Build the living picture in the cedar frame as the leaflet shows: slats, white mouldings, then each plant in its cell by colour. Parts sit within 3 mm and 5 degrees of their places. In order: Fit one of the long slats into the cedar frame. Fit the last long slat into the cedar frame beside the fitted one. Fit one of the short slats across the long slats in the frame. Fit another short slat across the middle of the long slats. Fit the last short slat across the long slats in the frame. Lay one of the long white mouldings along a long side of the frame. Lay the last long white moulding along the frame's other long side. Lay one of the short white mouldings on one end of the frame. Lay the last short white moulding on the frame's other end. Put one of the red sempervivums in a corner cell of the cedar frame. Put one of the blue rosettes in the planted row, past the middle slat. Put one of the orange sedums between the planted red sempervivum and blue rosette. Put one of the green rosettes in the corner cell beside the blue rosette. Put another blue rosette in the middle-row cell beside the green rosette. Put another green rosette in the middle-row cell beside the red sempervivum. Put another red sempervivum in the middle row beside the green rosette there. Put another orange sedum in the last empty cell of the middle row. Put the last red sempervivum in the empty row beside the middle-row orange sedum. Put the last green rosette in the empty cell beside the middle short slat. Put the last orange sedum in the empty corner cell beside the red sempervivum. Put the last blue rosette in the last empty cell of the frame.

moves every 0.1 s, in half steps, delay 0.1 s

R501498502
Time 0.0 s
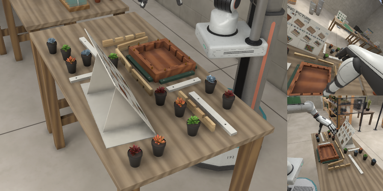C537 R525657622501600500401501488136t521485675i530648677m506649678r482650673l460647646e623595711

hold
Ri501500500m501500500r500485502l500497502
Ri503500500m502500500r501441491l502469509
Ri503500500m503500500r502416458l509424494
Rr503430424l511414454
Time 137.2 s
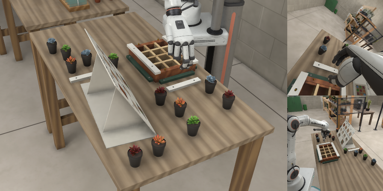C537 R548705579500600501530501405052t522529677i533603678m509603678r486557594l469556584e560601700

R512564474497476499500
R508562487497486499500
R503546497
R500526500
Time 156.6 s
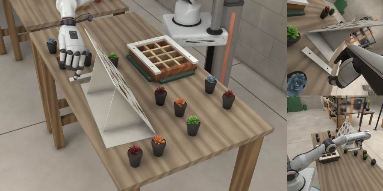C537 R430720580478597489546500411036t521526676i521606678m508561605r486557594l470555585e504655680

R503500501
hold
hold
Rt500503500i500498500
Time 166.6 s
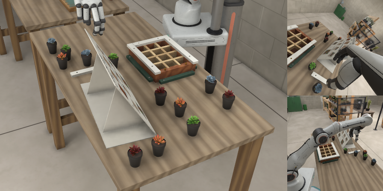C537 R452677603497600498548500412080t521516677i534619678m509617678r486557593l470555585e516625692

R509540507t500509500i500488500m500489500
R508540506499500498500t500509500i500495500m500495500
R508540506t500502500i500495500m500496500
R506542506t500502500i500496500
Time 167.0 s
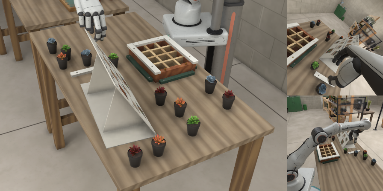C537 R454686603499600498547499412057t521528677i534607678m509605678r486557593l470555585e517623693

R506540504500500500500t500499500i500499500m500499500
R506540504t500505500i500498500m500498500r499501499l500501498
R506542504t500501500i500499500m500500501r499500500l500500499
R508540504501500497500t500505500i500497500m500498500r500500499l500500499
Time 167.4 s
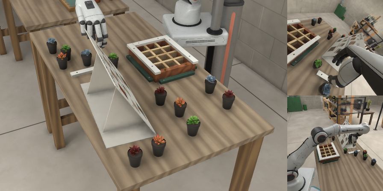C537 R455696604499600499547499412053t521529677i534604678m509603678r486557593l470556584e517623694

R506540504t500499500i500499500m500501500r500500501l500500501
R506542504t500499500
R506542504t500499500i500501500m500501500
R506540504
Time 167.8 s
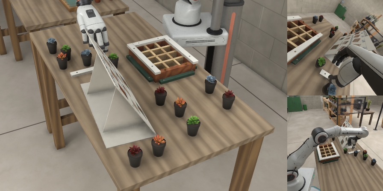C537 R456706605501600499547499412052t521530677i534602678m509604678r486557593l469556585e517624693

R503540503
R503540503500500500500
R506542504
R506540504
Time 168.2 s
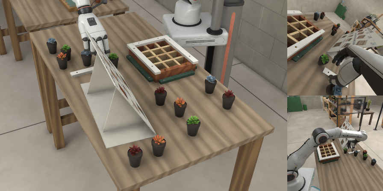C537 R456715605501600500547500412052t521530677i534603678m509604678r486557594l469556585e516625692

R503530503
R501518504
R503508503500500500500
hold
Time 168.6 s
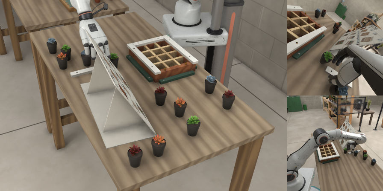C537 R457721605501600500547500412052t521530677i534603678m509604678r486557594l469556585e515626692

R503498501
hold
R501500502t500503500i500497500m500497500
R501514502t500505500i500495500m500495500
R501528504t500505500i500495500m500495500
R501528504499500498500t500504500i500495500m500495500
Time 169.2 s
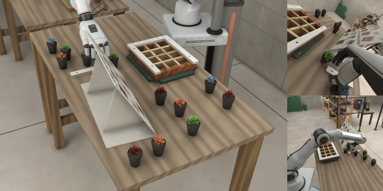C537 R457723605501600500547500412047t521532677i534601678m509601678r486557594l469556585e515627691

R499514503t500504500i500495500m500495500
R501504502t500504500i500495500m500495500
Rt499504500i500495500m500495500
R503502501t499505500i500495500m500495500
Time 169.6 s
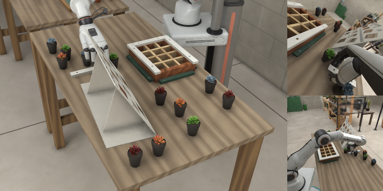C537 R457727605502600500547499412037t522536677i534594678m509594678r486557594l469556585e513628691

Rt500505500i500495500m500495500
Rt500506500i500495500m500495500
Rt500507500i500495500m500495500
Rt500507499i500495500m500495500
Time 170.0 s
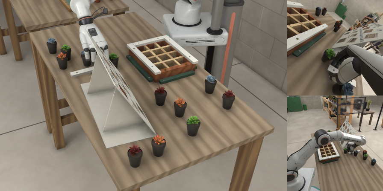C537 R456727605501600500547499412028t522539677i534588678m509588678r486557594l469556585e514629691

Rt500504499i500499500m500499500
Rt500510497i499497499m500497498r500500499l501500499
Rt501517496i499494498m500495497r500500496l501500496
Rt501522494i499492497m500492496
R503494501r500500496l501501496
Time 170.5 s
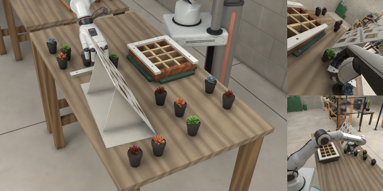C537 R456727605501600500547499412024t522541677i534586678m509586678r486557592l470556583e514629691

R503486501i498491497m499491497r500500496l501501496
R503470501r500501496
R501458504r500501496l500501497
R501456504r500501496l500501497
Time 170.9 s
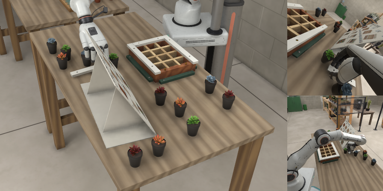C537 R457724605502600500547499412023t521542677i533586678m509586678r486557587l470557578e514628691

R501466502
R503480501m500491496r500501496l500501497
hold
hold
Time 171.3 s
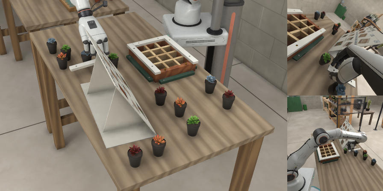C537 R457717605502600500547499412023t521542677i533586678m509586678r486558582l470558575e515626692

R501498502r499502498l500501498
R501494502
R503482501
R505468502
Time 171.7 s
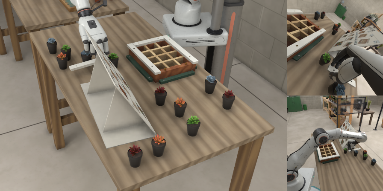C537 R457717605502600500547499412023t522542677i533586678m509586678r486560579l469560572e515626692

R512446504
R522428507
R539420509
R562424512
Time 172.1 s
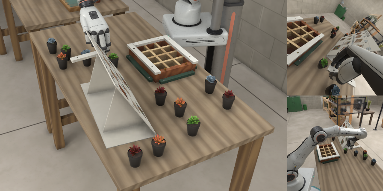C537 R460705606501600499547499412023t522542677i533586678m509586678r486560579l469560572e519622694

R581440511
R593458511500502500500
R599472509
R603474508500500500500
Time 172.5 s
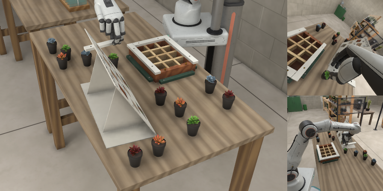C537 R477693608501600499546499411023t522542677i533586678m509586678r486560579l469560572e532609701

R602478506
R603482501
R603494497
R602508495500500500500
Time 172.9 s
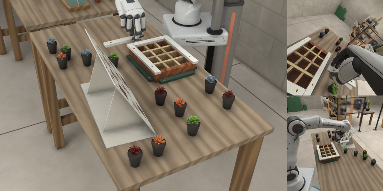C537 R499690609500600499547499412023t522542677i533586678m509586678r486560579l469560572e547601709

R601518491
R600520488
R598522484
R596524483
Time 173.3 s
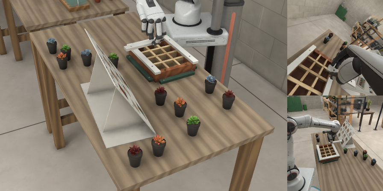C537 R521694607499600500546500411023t522542677i533586678m509586678r486560579l469560572e557597715

R597524480497502499500
R596524476
R594524473
R590530472
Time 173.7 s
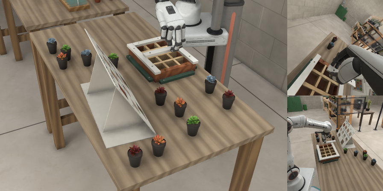C537 R542700602499600500546500411022t522542677i533586678m509586678r486560579l469560572e562596717

R570536477
R548540485
R524530491
R509518497498500501500
